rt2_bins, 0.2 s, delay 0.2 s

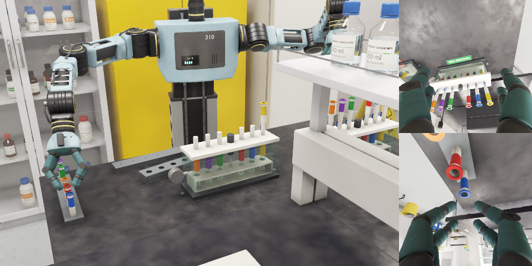R 663 -461 120, 57 2 -82, 1 100 3, 28, tips 19 -22 131, 19 22 131, -19 22 131, -19 -21 131. L 340 461 293, 26 0 -97, 0 100 0, 112, tips 19 66 131, 19 -66 131, -19 -66 131, -19 66 131. Base. Camera 1608 -273 615, -91 16 -38, 18 98 -3

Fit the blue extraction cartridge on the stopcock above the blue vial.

0 128 127 119 125 129 128 191 128 128 128 128 128 128 128 128 128 128 128 128 128 128 128 128 128 128 0 128 128 128 128 128 128 128 128 128 128 128 128 128 128 128
